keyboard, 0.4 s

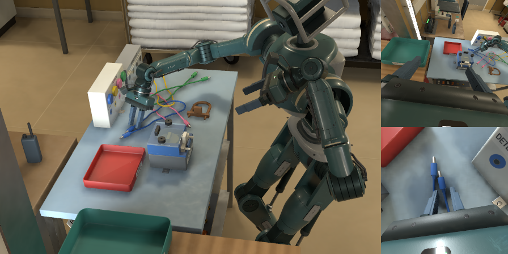R -267 1169 1609, -27 90 -35, -78 0 63, 28. L 117 787 1177, -85 51 15, 24 12 96, 110. Base. Camera 1189, -2 60 80, 100 4 0

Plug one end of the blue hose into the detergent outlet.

R> a10 f2 s13
